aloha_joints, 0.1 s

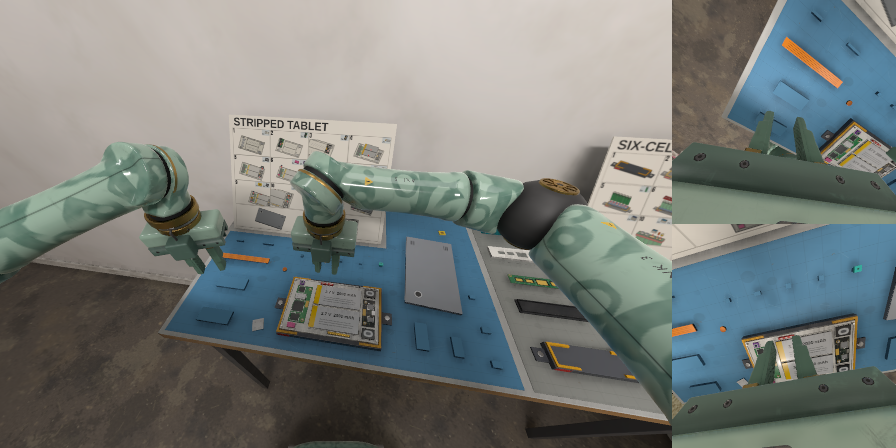R joints 93 10 -86 96 -135 114 56, 453 20 895, 0 1 -100, -14 -99 -1, 24. L joints 78 55 -62 120 129 -129 -60, 441 249 918, 0 -1 -100, 21 -98 1, 29. Torso joints 254. Base. Head 0 45. Camera 184 0 1291, 71 0 -71, 0 -100 0
[1.358, 0.958, -1.091, 2.098, 2.252, -2.259, -1.050, 0.26, 1.626, 0.171, -1.498, 1.669, -2.365, 1.991, 0.974, 0.22, 0.254, 0.000, 0.000, 0.000, -0.002, 0.785]

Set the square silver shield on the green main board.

[1.408, 0.917, -1.157, 2.211, 2.278, -2.245, -0.888, 0.26, 1.652, 0.328, -1.498, 1.698, -2.329, 1.979, 0.842, 0.22, 0.253, 0.000, 0.000, 0.000, -0.004, 0.785]
